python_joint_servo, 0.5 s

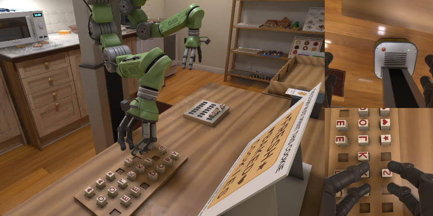R joints 31 -5 55 57 115 117 -65, 438 -539 75, -8 -46 -89, -99 16 0, 24, tips 18 -20 147, 18 20 147, -18 20 146, -18 -20 147. L joints -3 -59 89 85 114 155 -152, 343 181 127, 0 0 -100, 0 -100 0, 126, tips 18 74 147, 18 -74 147, -18 -74 147, -18 74 147. Torso joints 770. Base. Camera 773 -978 486, -42 78 -46, 89 46 -2
right.servo_j([0.541, -0.091, 0.958, 0.989, 2.013, 2.035, -1.142])
right.gripper.move(0.024)
right.move_thumb(0.018, -0.020, 0.147)
right.move_index(0.018, 0.020, 0.147)
right.move_middle(-0.018, 0.020, 0.146)
right.move_ring(-0.018, -0.020, 0.147)
left.servo_j([-0.060, -1.025, 1.546, 1.490, 1.996, 2.698, -2.657])
left.gripper.move(0.126)
left.move_thumb(0.018, 0.074, 0.147)
left.move_index(0.018, -0.074, 0.147)
left.move_middle(-0.018, -0.074, 0.147)
left.move_ring(-0.018, 0.074, 0.147)
torso.move(0.770)
base.move(0.000, 0.000, 0.000)

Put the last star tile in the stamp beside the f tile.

right.servo_j([0.732, 0.043, 0.844, 0.916, 2.150, 1.849, -1.193])
right.move_middle(-0.018, 0.020, 0.147)
right.move_ring(-0.018, -0.020, 0.146)
left.servo_j([-0.060, -1.024, 1.546, 1.489, 1.995, 2.698, -2.657])
